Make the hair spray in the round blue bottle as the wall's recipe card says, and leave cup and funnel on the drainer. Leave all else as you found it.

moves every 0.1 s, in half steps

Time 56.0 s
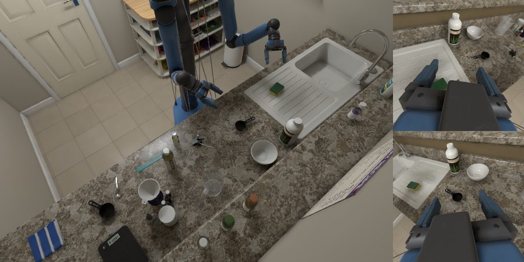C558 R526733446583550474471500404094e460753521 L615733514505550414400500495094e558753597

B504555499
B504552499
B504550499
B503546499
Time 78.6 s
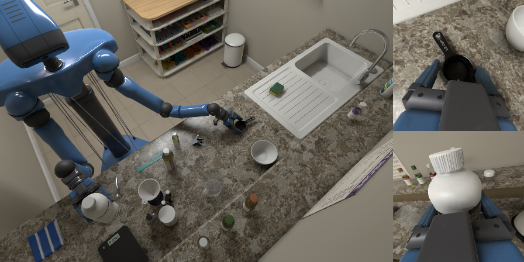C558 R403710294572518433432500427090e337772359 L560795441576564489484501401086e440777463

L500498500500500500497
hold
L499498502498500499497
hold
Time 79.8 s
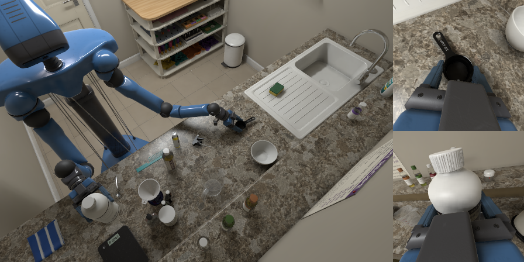C558 R403710294572518433432500427090e337772359 L560795441576564489484501401069e440777463

L499500502500500500497
hold
hold
hold
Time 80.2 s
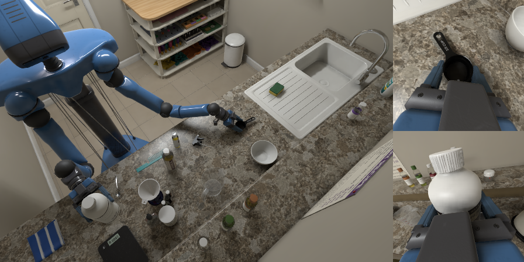C558 R403710294572518433432500427090e337772359 L560795440576564489484501401067e440778463

L499488502
L499474502
L502454501
L500444500
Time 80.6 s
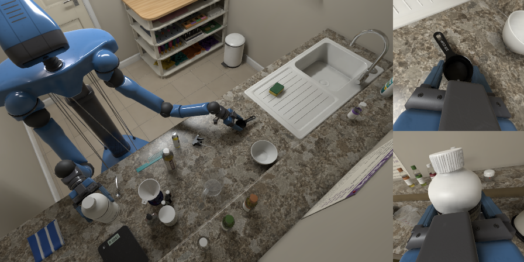C558 R403710294572518433432500427090e337772359 L560790441576564489484501401067e441776463

L499452502
L499468502
L500482503
hold
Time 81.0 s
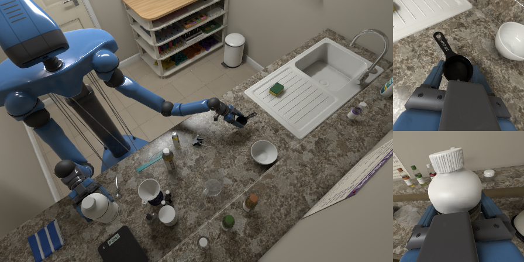C558 R402710294572518433432500427090e337772359 L560782441576564489484501401067e443774463

L499500502
hold
hold
R499490502e500492500 L499492502e500492500
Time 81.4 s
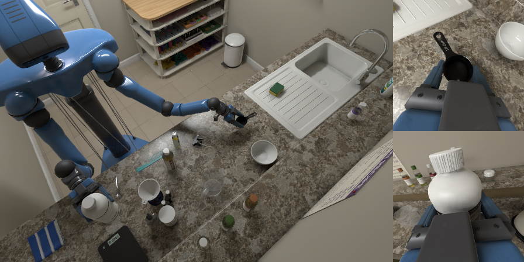C558 R403710294572518433432500427090e337772359 L560783441576564489484501401067e443774463

R499480502e500482500 L499482502e500482500
R498468503e500472500 L499470502e500472500
R498458503e501462498 L499460502e502462501
R498448503e502454497 L499450502e503456500
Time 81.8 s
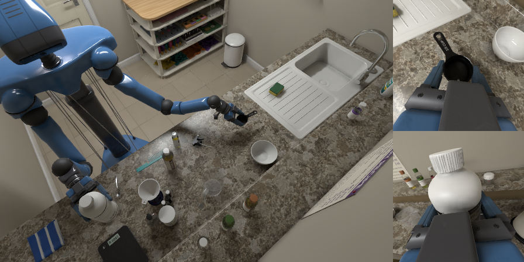C558 R403704294572518433432500427090e337766358 L560777441576564489484501401067e443768463

R499444502e504450495 L499446502e503454500
R499450502e502454497 L499452502e503456500
R499456502e500458500 L499458502e500458500
R499454502e500458500 L499456502e500458500
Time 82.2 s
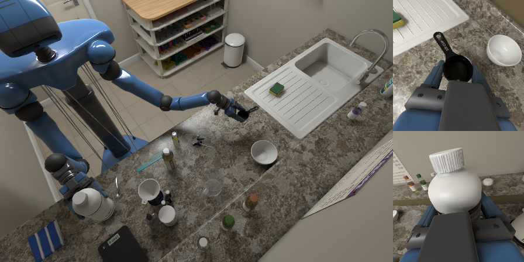C558 R403694294572518433432500427090e338756358 L560766441576564489484501401067e443758463

R499452502e501456498 L499454502e502458501
R498458503e500460500 L499458502e500460500
R498458503e500460500 L499460502e500460500
R499456502e500458500 L499460502e500460500
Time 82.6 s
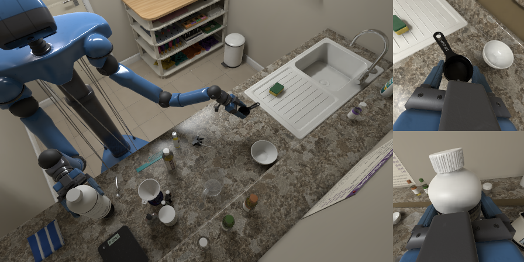C558 R403684295572518433432500427090e338747358 L560757441576564489484501401067e443749463

R499456502e500458500 L499458502e500458500
R499456502e500458500 L499456502e500458500
R496454502e501458498 L499456502e500458500
R496456502e501458498 L499458502e500460500
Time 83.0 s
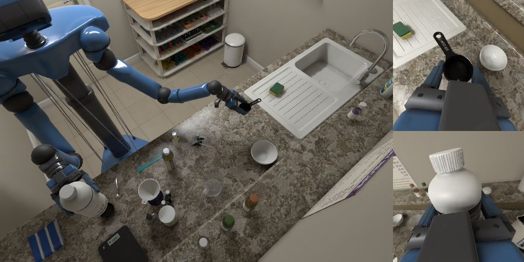C558 R403675294572518433432500427090e338737358 L561747441576564489484501401067e443740463

R499458502e500460500 L497460500e500460500
R499458502e500460500 L497460500e500460500
R499462502e499464502 L499464502e499462502
R498472503e496472505 L499474502e497466500
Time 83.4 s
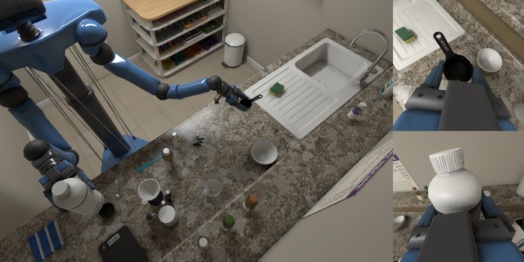C558 R403667294572518433432500427090e338729358 L560739441576564489484501401067e443731463

R498484503 L499488502
hold
hold
hold
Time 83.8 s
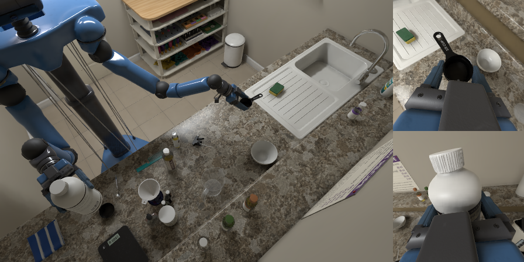C558 R402665295572518433432500427090e337727359 L560738441576564489484501401067e443729463

hold
L496496502
R498496503 L478498499500506500500
L456502492500512500500
